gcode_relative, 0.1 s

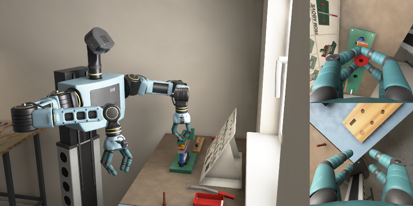R 443 -276 991, 16 -7 -98, -34 -94 1, 31, tips 19 -24 131, 19 24 131, -19 24 131, -19 -24 131. L 403 222 955, 0 1 -100, -81 -58 0, 0, tips 19 6 128, 19 -6 129, -19 -12 130, -19 11 130. Base. Camera 1299 -1157 1581, -59 77 -26, 80 60 -2

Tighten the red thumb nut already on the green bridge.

T1 G91 G1 X0.0 Y0.0 Z0.0 A0.0 B0.0 C0.0 S31.8
T2 G91 G1 X0.0 Y0.0 Z0.0 A-0.2 B0.0 C-3.8 S0.0
T2 M100 (index) 0.0 -0.9 0.9
T2 M100 (middle) 0.0 -1.1 1.3
